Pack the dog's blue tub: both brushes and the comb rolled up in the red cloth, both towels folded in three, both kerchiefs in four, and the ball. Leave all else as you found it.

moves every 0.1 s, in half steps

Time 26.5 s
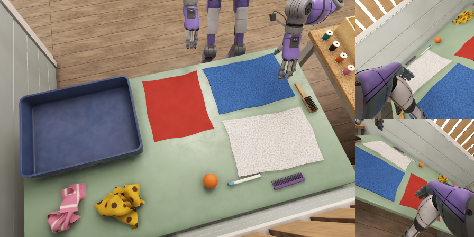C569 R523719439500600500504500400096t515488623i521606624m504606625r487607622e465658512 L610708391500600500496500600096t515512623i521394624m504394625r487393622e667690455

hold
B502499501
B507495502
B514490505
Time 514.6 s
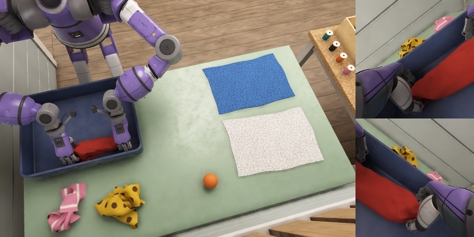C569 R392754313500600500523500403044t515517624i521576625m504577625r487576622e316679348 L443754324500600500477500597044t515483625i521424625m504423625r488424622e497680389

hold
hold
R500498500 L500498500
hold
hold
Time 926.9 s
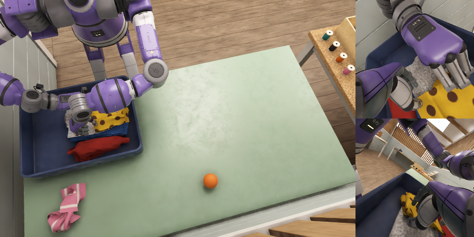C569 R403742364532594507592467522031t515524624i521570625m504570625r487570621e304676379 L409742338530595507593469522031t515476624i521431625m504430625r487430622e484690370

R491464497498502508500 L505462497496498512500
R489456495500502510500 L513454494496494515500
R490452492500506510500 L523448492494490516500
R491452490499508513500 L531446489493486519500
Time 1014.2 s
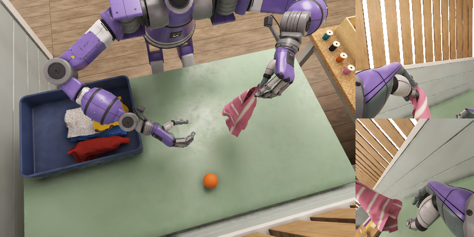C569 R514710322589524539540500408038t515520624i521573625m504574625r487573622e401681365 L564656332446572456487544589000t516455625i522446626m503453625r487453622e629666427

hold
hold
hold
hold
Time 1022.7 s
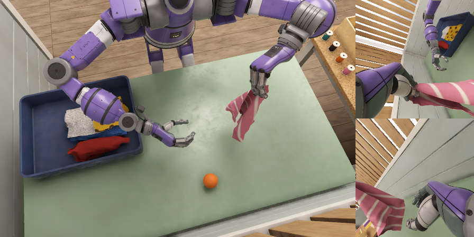C569 R514710322589524539540500408038t515520624i521573625m504574625r487573622e401681365 L565656332502578438595518526000t516454625i522445627m503453626r487453622e625662413

hold
hold
hold
hold
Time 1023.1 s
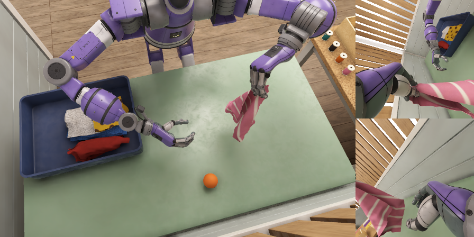C569 R514710322589524539540500408038t515520624i521573625m504574625r487573622e401681365 L565656332502578438595518526000t516454625i522445627m503453626r487453622e625662413

hold
hold
hold
hold
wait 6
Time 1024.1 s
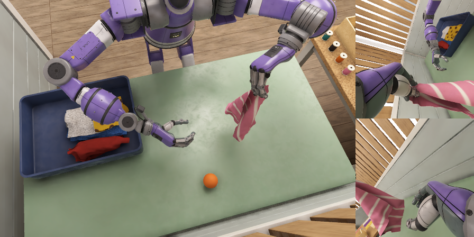C569 R514710322589524539540500408038t515520624i521573625m504574625r487573622e401681365 L565656332502578438595518526000t516454625i522445627m503453626r487453622e625662413

hold
hold
hold
hold
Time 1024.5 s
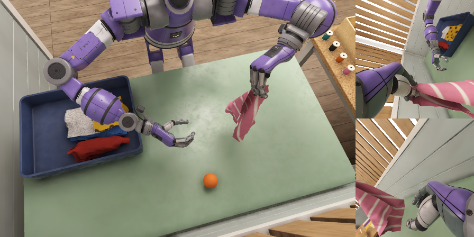C569 R514710322589524539540500408038t515520624i521573625m504574625r487573622e401681365 L565656332502578438595518526000t516454625i522445627m503453626r487453622e625662413

hold
hold
hold
hold
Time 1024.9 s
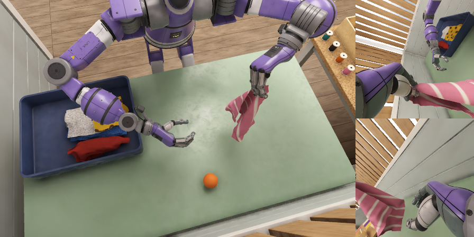C569 R514710322589524539540500408038t515520624i521573625m504574625r487573622e401681365 L565656332502578438595518526000t516454625i522445627m503453626r487453622e625662413

hold
hold
hold
hold
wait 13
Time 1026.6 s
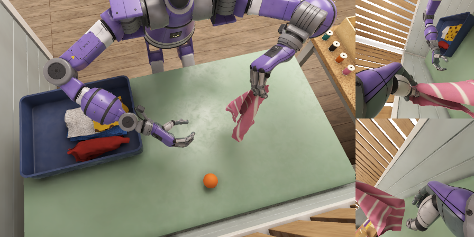C569 R514710322589524539540500408038t515520624i521573625m504574625r487573622e401681365 L565656332502578438595518526000t516454625i522445627m503453626r487453622e625662413

hold
hold
hold
hold
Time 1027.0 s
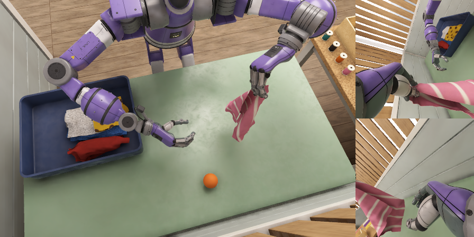C569 R514710322589524539540500408038t515520624i521573625m504574625r487573622e401681365 L565656332502578438595518526000t516454625i522445627m503453626r487453622e625662413

hold
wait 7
L500500500501502502500
L500500500503504508500
L499500503507506514500
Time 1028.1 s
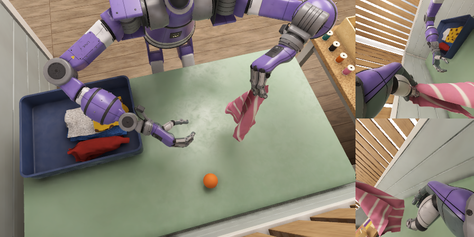C569 R514710322589524539540500408038t515520624i521573625m504574625r487573622e401681365 L564656332498580439595521525000t516454625i522445627m503453626r487453622e625663413

L499500503508506519500
L498500504509506520500
L498500504511506519500e503502508
L499500503511506519500
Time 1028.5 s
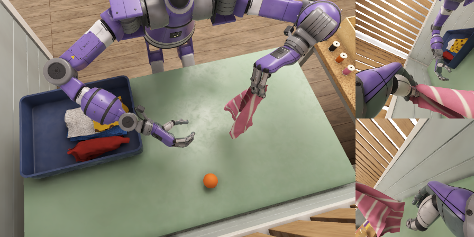C569 R514710322589524539540500408038t515520624i521573625m504574625r487573622e401681365 L563656333484582446592533522000t516454625i522445627m503453626r487453622e626664414

L499500503511506519500
L499504503512506518500
L497502502511506517500
L497502502514506517500
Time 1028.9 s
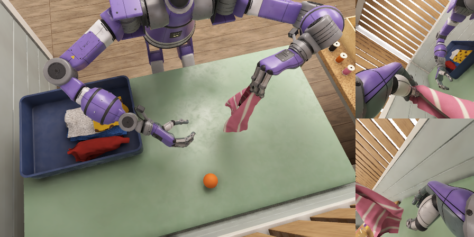C569 R514710322589524539540500408038t515520624i521573625m504574625r487573622e401681365 L563657334470584454587543522000t516454625i522445627m503453626r487453622e626666414

L497500502514504517500
L497500502515504514500
L497500502516506513500
L497500502518506512500
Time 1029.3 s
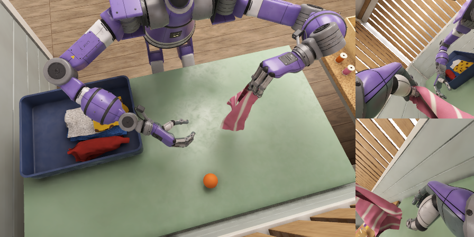C569 R514710322589524539540500408038t515520624i521573625m504574625r487573622e401681365 L561657335459585466583550524000t516454625i522445627m503453626r487453622e625668412

L497502502518506509500
L497502502520504508500
L498500501521504510500
L498500501518506509500
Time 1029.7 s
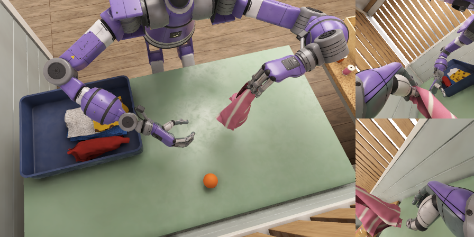C569 R514710322589524539540500408038t515520624i521573625m504574625r487573622e401681365 L561657336452585480580552529000t515454625i522445627m503453626r487453622e624668408

L497502502518506509500
L497502502520504508500
L497502499520504508500
L497502499520506508500
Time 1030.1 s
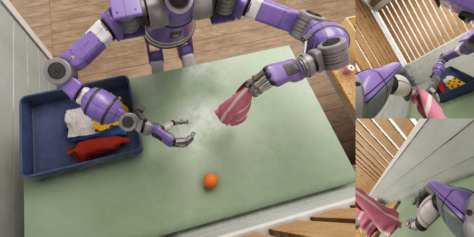C569 R514710322589524539540500408038t515520624i521573625m504574625r487573622e401681365 L560657337446584494578553533000t515454625i522445627m503453626r487453622e622669405

L498504501518504509500
L497502502521504510500
L498502501520506508500
L497502499520506508500e493496486
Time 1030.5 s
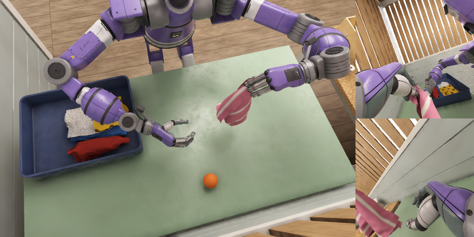C569 R514710322589524539540500408038t515520624i521573625m504574625r487573622e401681365 L559658338441580509576552538000t515454625i522445627m503453626r487453622e620670402

L497502499520504508500
L497502502520504508500
L498502501520506508500
L497502499519506507500
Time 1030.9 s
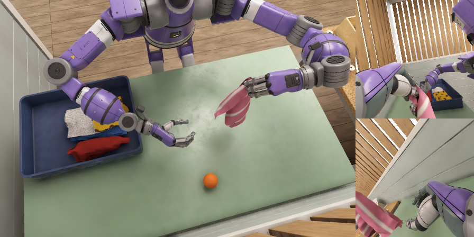C569 R514710322589524539540500408038t515520624i521573625m504574625r487573622e401681365 L558658339437574523575551543000t515454625i522445627m503453626r487453622e619670399

R500500500 L497502499512502504500
hold
L501500502500500500500
hold
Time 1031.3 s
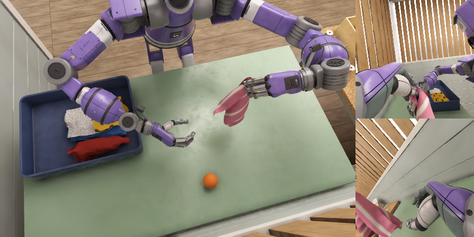C569 R514710323589524539540500408038t515520624i521573625m504574625r487573622e401681365 L558658339436572526574550545000t515454625i522445627m503453626r487453622e618670398

hold
hold
hold
hold
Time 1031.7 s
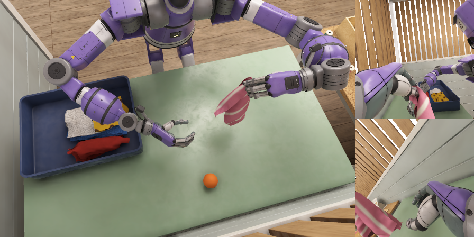C569 R514710322589524539540500408038t515520624i521573625m504574625r487573622e401681365 L558658339436572526574550545000t515454625i522445627m503453626r487453622e618670398

hold
hold
hold
hold
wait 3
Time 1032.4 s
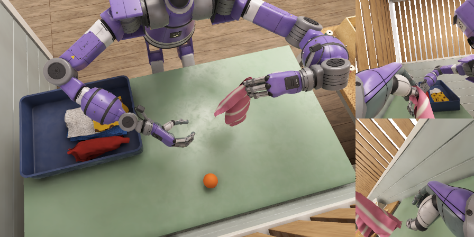C569 R514710322589524539540500408038t515520624i521573625m504574625r487573622e401681365 L558658339436572526574550545000t515454625i522445627m503453626r487453622e618670398

hold
hold
hold
hold
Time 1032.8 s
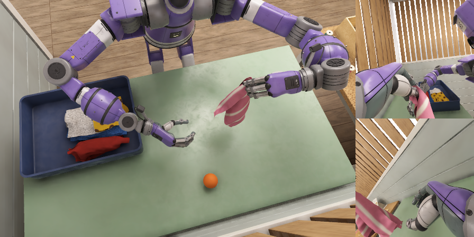C569 R514710322589524539540500408038t515520624i521573625m504574625r487573622e401681365 L558658339436572526574550545000t515454625i522445627m503453626r487453622e618670398

hold
hold
hold
hold
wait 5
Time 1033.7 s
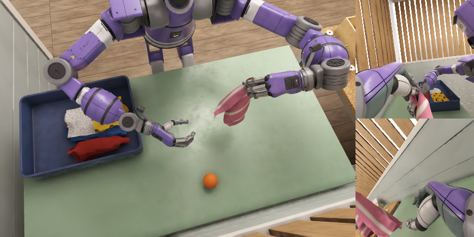C569 R514710322589524539540500408038t515520624i521573625m504574625r487573622e401681365 L558658339436572526574550545000t515454625i522445627m503453626r487453622e618670398

hold
hold
hold
hold
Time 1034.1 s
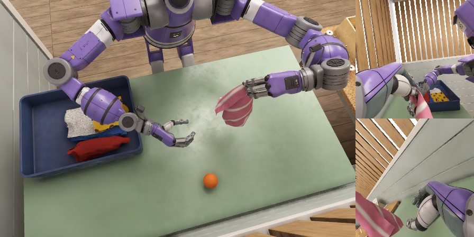C569 R514710322589524539540500408038t515520624i521573625m504574625r487573622e401681365 L558658339436572526574550545000t515454625i522445627m503453626r487453622e618670398

hold
hold
hold
hold
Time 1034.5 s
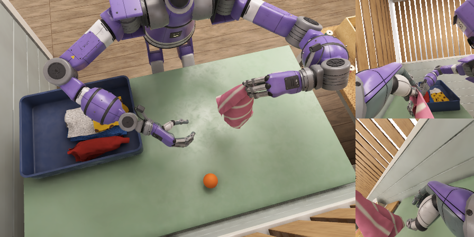C569 R514710322589524539540500408038t515520624i521573625m504574625r487573622e401681365 L558658339436572526574550545000t515454625i522445627m503453626r487453622e618670398

hold
hold
hold
hold
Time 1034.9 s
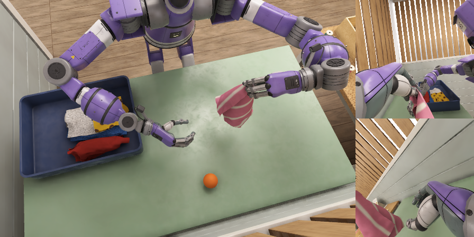C569 R514710322589524539540500408038t515520624i521573625m504574625r487573622e401681365 L558658339436572526574550545000t515454625i522445627m503453626r487453622e618670398

hold
hold
hold
hold
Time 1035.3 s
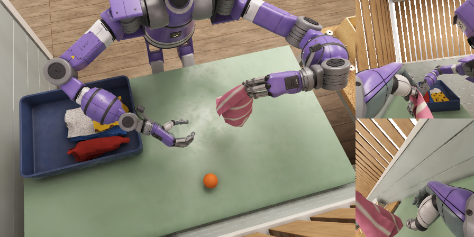C569 R514710322589524539540500408038t515520624i521573625m504574625r487573622e401681365 L558658339436572526574550545000t515454625i522445627m503453626r487453622e618670398

hold
hold
hold
hold
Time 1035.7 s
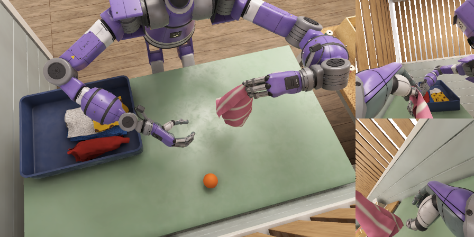C569 R514710322589524539540500408038t515520624i521573625m504574625r487573622e401681365 L558658339436572526574550545000t515454625i522445627m503453626r487453622e618670398

hold
hold
hold
hold
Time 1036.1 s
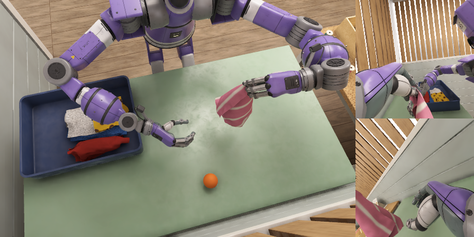C569 R514710322589524539540500408038t515520624i521573625m504574625r487573622e401681365 L558658339436572526574550545000t515454625i522445627m503453626r487453622e618670398

hold
hold
hold
hold
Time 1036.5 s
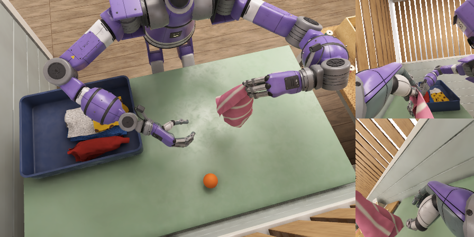C569 R514710322589524539540500408038t515520624i521573625m504574625r487573622e401681365 L558658339436572526574550545000t515454625i522445627m503453626r487453622e618670398

hold
hold
hold
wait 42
R512502497500488500500
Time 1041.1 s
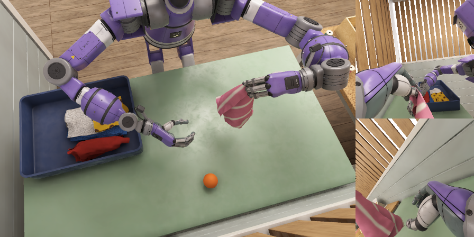C569 R514710323589524540541500409038t515520624i521573625m504574625r487573622e401681365 L558658339436572526574550544000t515454625i522445627m503453626r487453622e618670398

R523502492502476499500
R529502490502472499500
R530504491501472497500
R529502497502472496500
